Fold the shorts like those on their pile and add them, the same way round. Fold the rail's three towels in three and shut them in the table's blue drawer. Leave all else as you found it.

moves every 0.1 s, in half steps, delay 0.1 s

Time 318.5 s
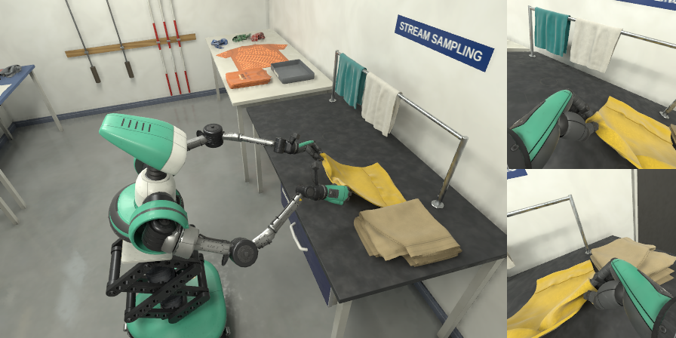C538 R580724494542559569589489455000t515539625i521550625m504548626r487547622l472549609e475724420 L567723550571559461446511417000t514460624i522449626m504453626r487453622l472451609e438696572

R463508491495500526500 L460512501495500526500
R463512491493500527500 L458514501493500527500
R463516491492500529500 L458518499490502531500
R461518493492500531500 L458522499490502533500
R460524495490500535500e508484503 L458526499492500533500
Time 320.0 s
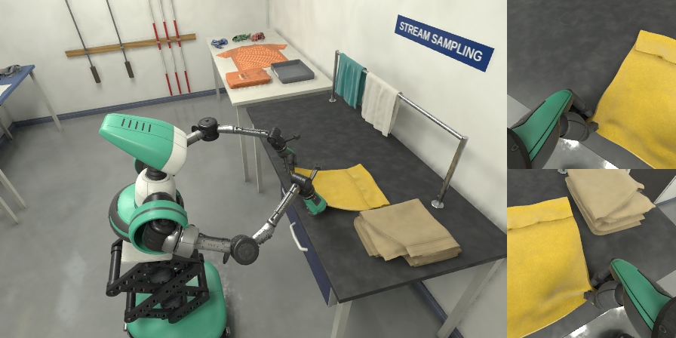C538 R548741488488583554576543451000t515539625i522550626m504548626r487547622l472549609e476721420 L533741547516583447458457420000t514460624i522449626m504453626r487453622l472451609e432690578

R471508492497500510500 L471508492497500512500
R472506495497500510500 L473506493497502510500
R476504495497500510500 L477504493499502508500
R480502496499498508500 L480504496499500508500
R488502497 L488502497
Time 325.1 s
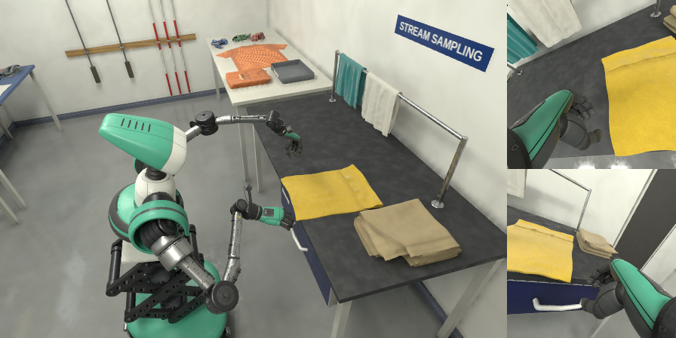C538 R515742470543587523590461481028t515525624i521568625m504568625r488569622l472571609e458731381 L534720555498598479413487452029t515475624i521431625m504431625r488431622l473429609e432681577

R479530504487486470500 L514486488513522494500
R485528504489488473500 L511488489511520493500
R491526505491490477500 L509490491509518493500
R495524505492492481500 L507492493509514495500
R497522506494492485500 L507494493506510497500
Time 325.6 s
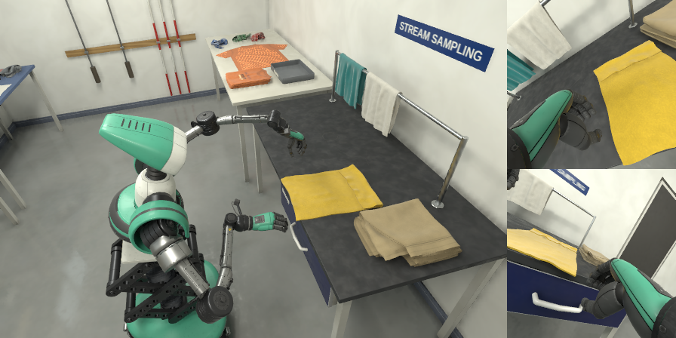C538 R511749470562576519578438496028t515525624i521568625m504568625r488569622l472571609e453733376 L538717552500599489405497469029t515475624i521431625m504431625r488431622l473429609e433681576

R497522506494494485500 L507494493504508497500
R498522504494494485500 L507494495504508497500
R498520504495494487500 L505494495506510499500
R498520504495494489500 L505494495506510499500
R498520504495494489500 L503496494504508497500
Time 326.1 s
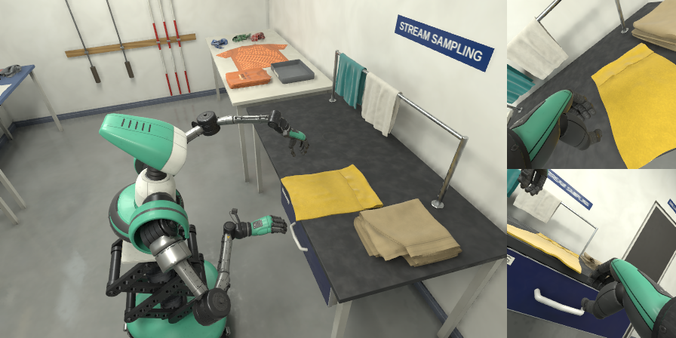C538 R511755472570568519569428505028t515525624i521568625m504568625r488569622l472571609e451734376 L540716551502600495403501477029t515475624i521431625m504431625r488431622l473429609e434680575

R498520504495494487500 L502496496504506497500
R498518504495496487500 L502498496504506498500
R498516504495496489500 L502498496504508498500
R498516502497496492500 L502498496502508498500
R498514502497496492500e502498500 L500498498502506498500
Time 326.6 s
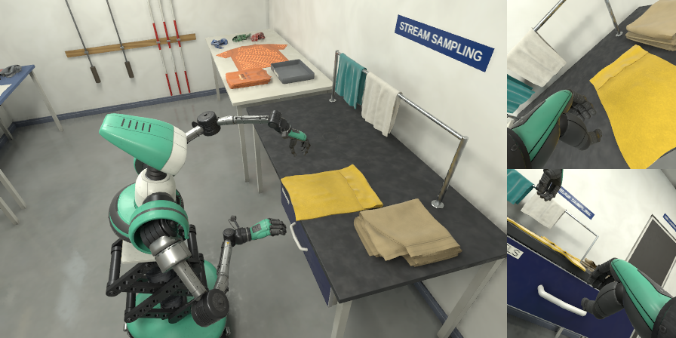C538 R510759473576562520561421511028t515525624i521568625m504568625r488569622l472571609e449736376 L541715550504600498401503484029t515475624i521431625m504431625r488431622l473429609e434680574

R498512502497496492500 L500498498502504498500
R500512502497496494500 L500498498504504498500
hold
hold
hold
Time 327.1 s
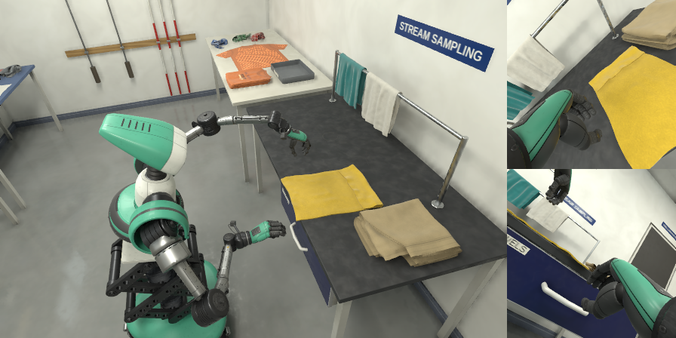C538 R510763473579558521556418515028t515525624i521568625m504568625r488569622l472571609e449736376 L541715549505600501401505488029t515475624i521431625m504431625r488431622l473429609e434680574

R504508502t500495500i500505500m500505500r500505500l500505500
R507518505
R513526508
R515528510t500499500
R519530512500500498500
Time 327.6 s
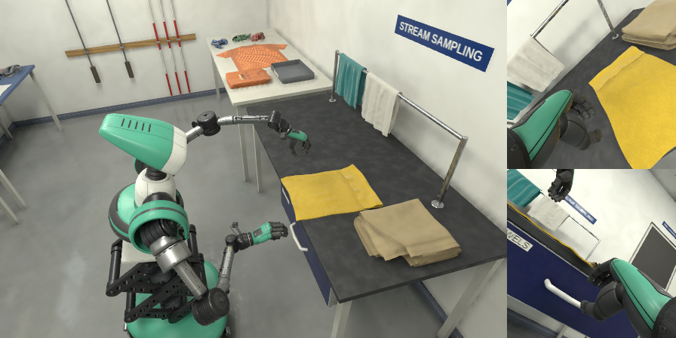C538 R512767475579558521556418515038t515520624i521573625m504573625r488573622l472576609e449737378 L541715549505600501401505488029t515475624i521431625m504431625r488431622l473429609e434680574

R521530511
R523530511
R527528511
R527526511
R527522509
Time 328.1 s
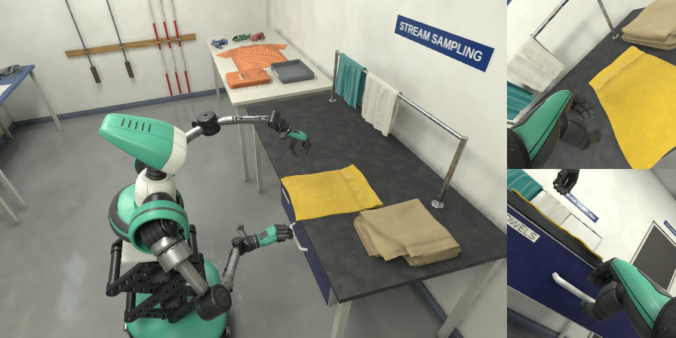C538 R518775478580557521555418515038t515520624i521573625m504573625r488574622l472576609e450741383 L541715549505600501401505488029t515475624i521431625m504431625r488431622l473429609e434680574

R527520509e512502520
R527516509e514500520
R523512507
R518510504
R510504503
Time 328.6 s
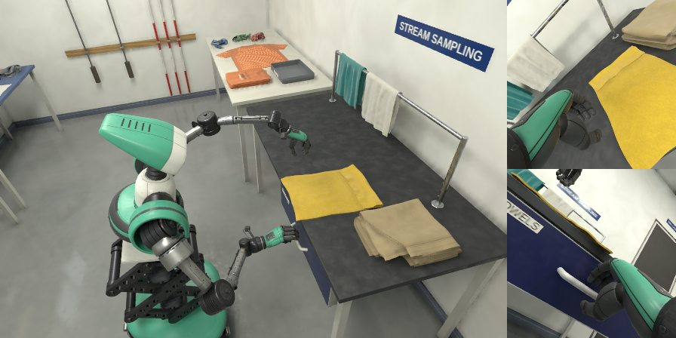C538 R525780480579557521555418515038t515520624i521573625m504573625r488574622l472576609e453742388 L541715549505600501401505488029t515475624i521431625m504431625r488431622l473429609e434680574

R504500500
hold
hold
R500500500t500503500i500497500m500498500r500496500l500498500
R502502500t500505500i500495500m500495500r500494500l500495500
R504502500i500495500r500494500
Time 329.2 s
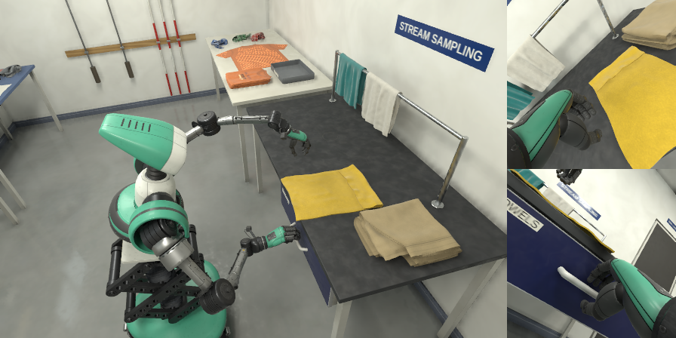C538 R526780480579557521555418515035t515522624i521572625m504572625r488571622l472575609e453742389 L541715549505600501401505488029t515475624i521431625m504431625r488431622l473429609e434680574

R504500502t500504500i500495500m500495500r500494500l500495500
R502500502t500504500i500495500m500495500r500494500l500495500
R500500500i500495500m500495500r500494500l500495500
Rt500504500i500495500m500495500r500494500l501494500
Rt500504500i500495500m500495500r500494500l501494500
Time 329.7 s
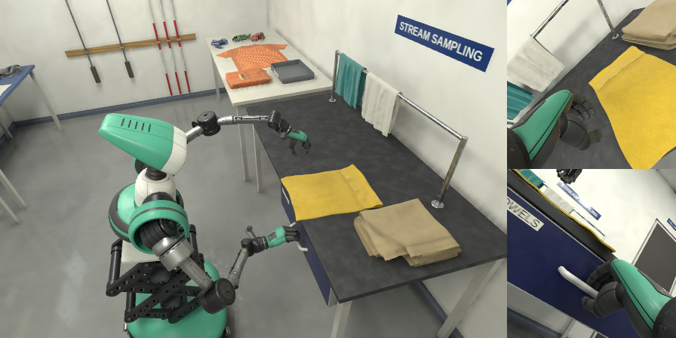C538 R527780480580557521555418515021t515528624i521563626m504564625r488562622l472566609e453743390 L541715549505600501401505488029t515475624i521431625m504431625r488431622l473429609e434680574

Rt500504500i500494500m500495500r500499499l500494500
Rt500504500i500499500m500495500l500494500
Rt500504500m500501499l500494500
Rt500504500m500501499l500494500
Rt500504500
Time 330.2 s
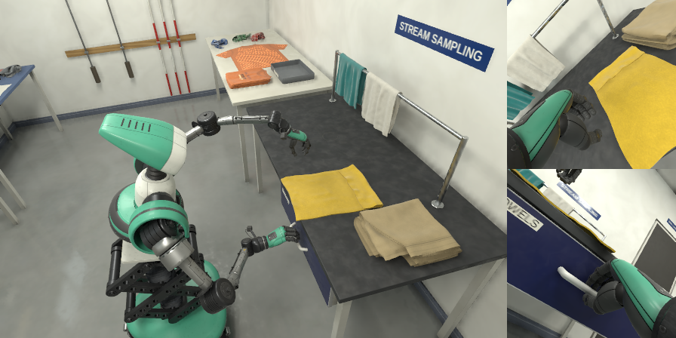C538 R527780480580557521555418515012t515534624i521561626m504561625r488561622l472556610e453742390 L541715549505600501401505488029t515475624i521431625m504431625r488431622l473429609e434680574

Rt500504500
Rt500506498i500494498m500498499l500503500
Rt502521491i499486495m500494497r500497499
Rt504534482i499479491m500490496r500495498
Rt505537479i498477490m500489496
R494498499i498477490
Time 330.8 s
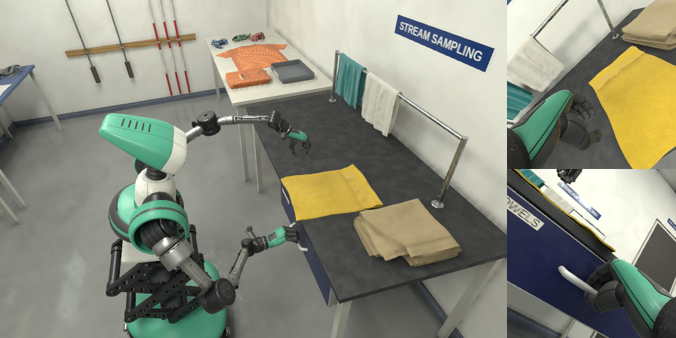C538 R527781480579557521555418515007t515539623i522561626m504561625r487561621l472557610e453743390 L541715549505600501401505488029t515475624i521431625m504431625r488431622l473429609e434680574

R490498497
R487498494m501489495
R483496494
R479496493
R473496493
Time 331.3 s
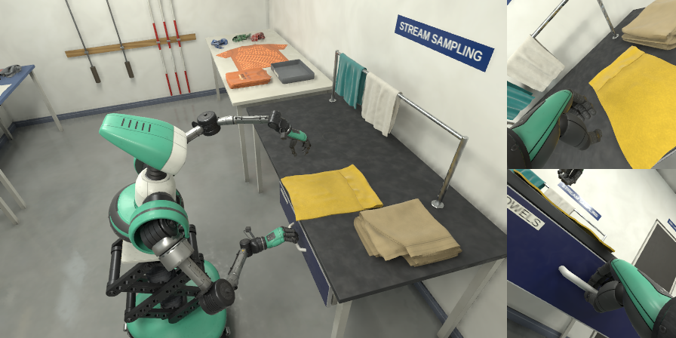C538 R525781480579557521555418515007t515539623i518561625m504561625r487562621l472557610e452743389 L541715549505600501401505488029t515475624i521431625m504431625r488431622l473429609e434680574

R469498492
R463498489
R461496489
R457498489
R457498489
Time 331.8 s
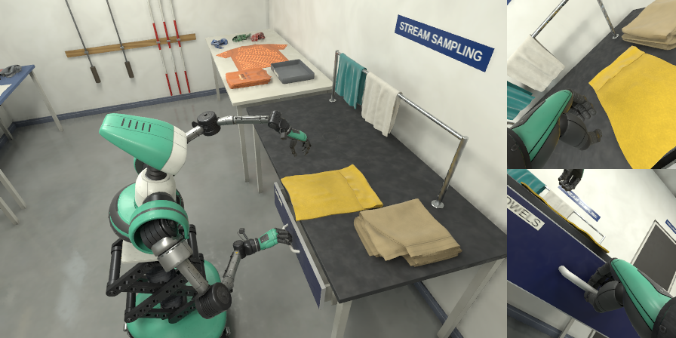C538 R517781478579557521555418515007t515539623i518561625m504561625r487562621l472557610e449743385 L541715549505600501401505488029t515475624i521431625m504431625r488431622l473429609e434680574

R455498488
R453498488
R451498486
R453498486
R453498486
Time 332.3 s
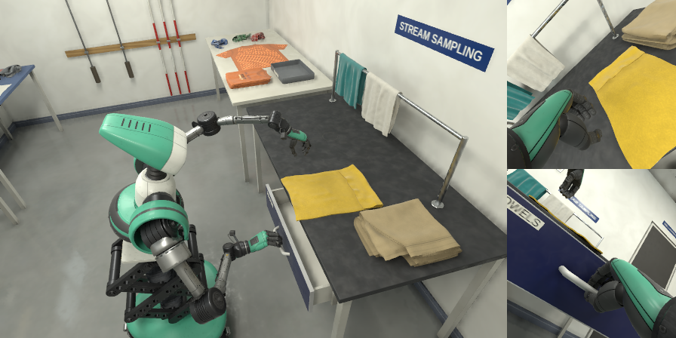C538 R506781475579557521555418515007t515539623i518561625m504561625r487562621l472557610e445744381 L541715549505600501401505488029t515475624i521431625m504431625r488431622l473429609e434680574

R455498488
R453498488
R455498488
R457498489
R463498489
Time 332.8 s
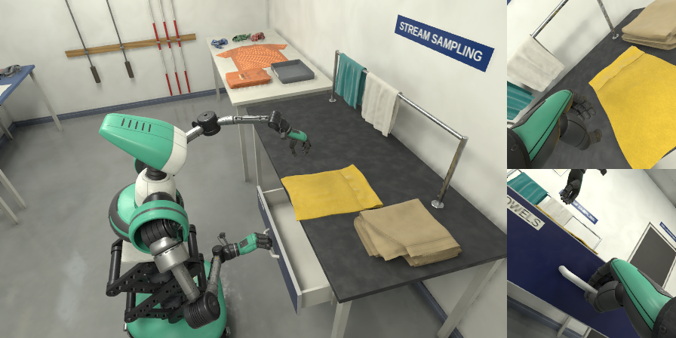C538 R494781473579557521555418515007t515539623i518561625m504561625r487562621l472557610e440744378 L541715549505600501401505488029t515475624i521431625m504431625r488431622l473429609e434680574

R467498490
R471498490
R477498493
R483498494
hold
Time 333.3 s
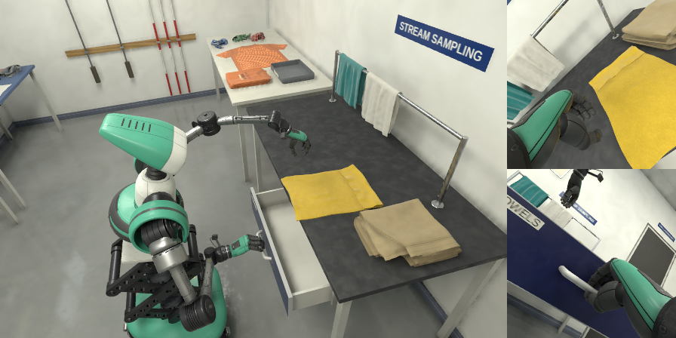C538 R487781471579557521555418515007t515539623i518561625m504561625r487562621l472557610e437744376 L541715550505600501401505488029t515475624i521431625m504431625r488431622l473429609e434680574

R496498498
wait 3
B499500500
B498500500
B496500500
B495500500
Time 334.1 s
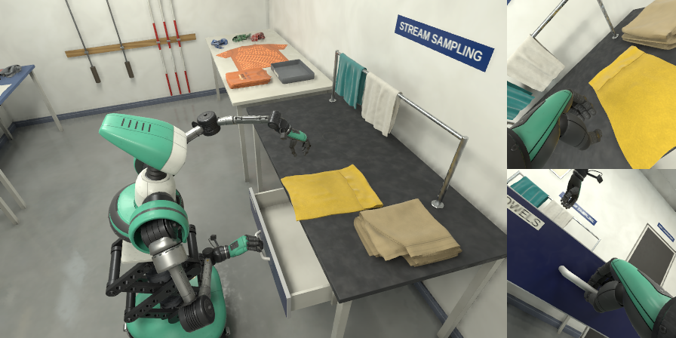C538 R485781470579557521555418515007t515539623i518561625m504561625r487562621l472557610e437744376 L541715549505600501401505488029t515475624i521431625m504431625r488431622l473429609e434680574

B494500500
L498498498 B494500500
B492500500
B491500500
B490500500
